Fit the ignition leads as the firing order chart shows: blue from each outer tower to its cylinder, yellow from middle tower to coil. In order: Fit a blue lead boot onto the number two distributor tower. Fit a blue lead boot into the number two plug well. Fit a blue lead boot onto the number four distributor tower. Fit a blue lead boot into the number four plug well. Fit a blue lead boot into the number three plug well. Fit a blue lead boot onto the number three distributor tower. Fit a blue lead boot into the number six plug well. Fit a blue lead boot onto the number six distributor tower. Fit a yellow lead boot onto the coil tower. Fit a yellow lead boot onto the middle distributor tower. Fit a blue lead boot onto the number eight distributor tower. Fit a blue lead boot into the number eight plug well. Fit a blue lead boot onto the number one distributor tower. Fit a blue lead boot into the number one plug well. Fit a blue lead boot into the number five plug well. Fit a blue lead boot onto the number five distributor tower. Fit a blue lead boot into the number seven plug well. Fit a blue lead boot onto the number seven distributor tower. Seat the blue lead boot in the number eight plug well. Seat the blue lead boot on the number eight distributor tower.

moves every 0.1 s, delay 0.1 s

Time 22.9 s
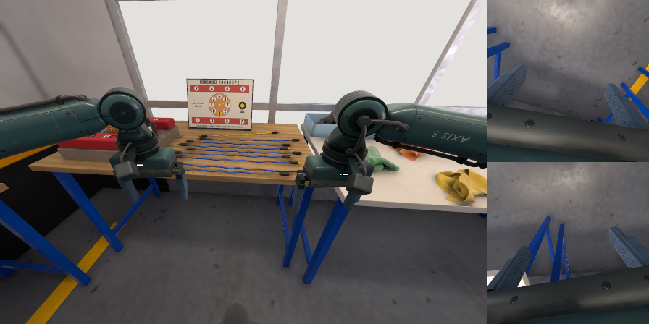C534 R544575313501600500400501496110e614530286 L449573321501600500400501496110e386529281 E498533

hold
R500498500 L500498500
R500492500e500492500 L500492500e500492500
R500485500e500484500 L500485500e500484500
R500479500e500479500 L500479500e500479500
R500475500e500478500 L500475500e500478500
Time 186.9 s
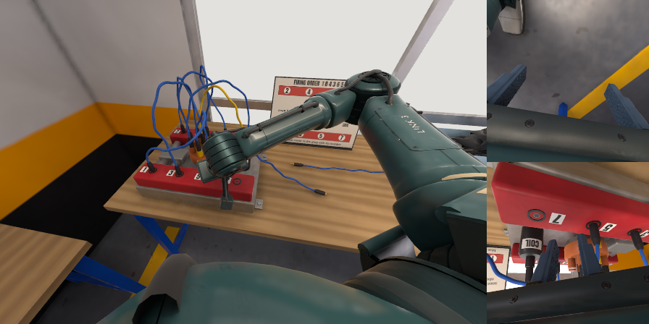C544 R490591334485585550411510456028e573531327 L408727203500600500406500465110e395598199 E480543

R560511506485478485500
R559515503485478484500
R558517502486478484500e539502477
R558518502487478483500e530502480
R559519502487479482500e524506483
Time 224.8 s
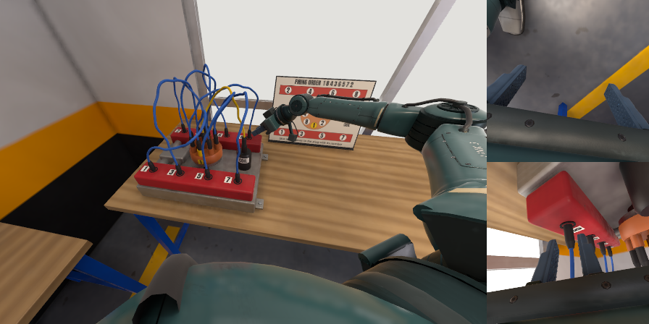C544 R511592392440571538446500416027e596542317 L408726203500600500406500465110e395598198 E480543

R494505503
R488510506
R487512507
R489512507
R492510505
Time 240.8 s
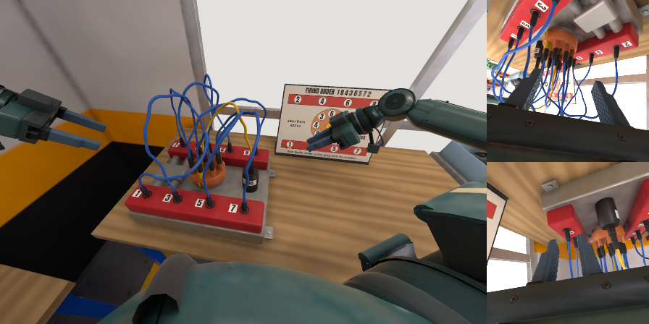C544 R550580352433571522470501405027e626540276 L415554330568567531459500591070e373543243 E480543

L500500500
hold
hold
hold
hold
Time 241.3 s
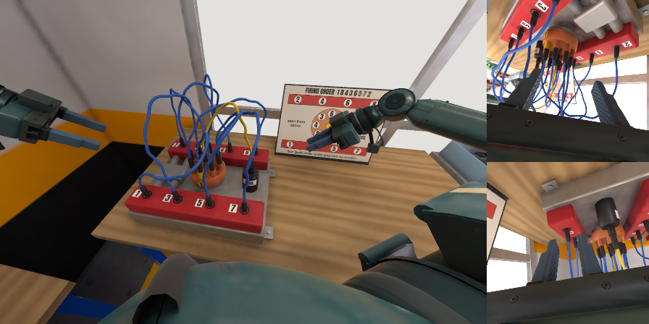C544 R550580352433571522470500405027e626540276 L415554330568567531459500591070e373543243 E480543

hold
hold
hold
hold
hold
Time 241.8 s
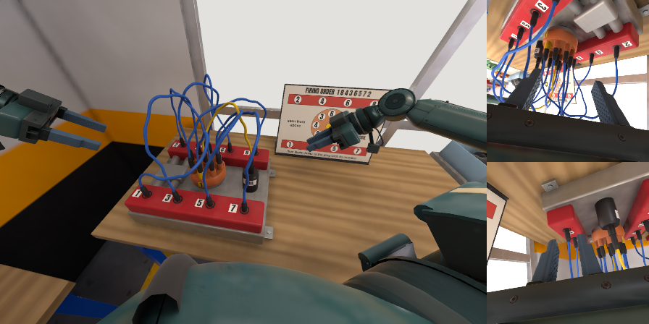C544 R550580352433571522470500405027e626540276 L415554330568567531459500591070e373543243 E480543

done
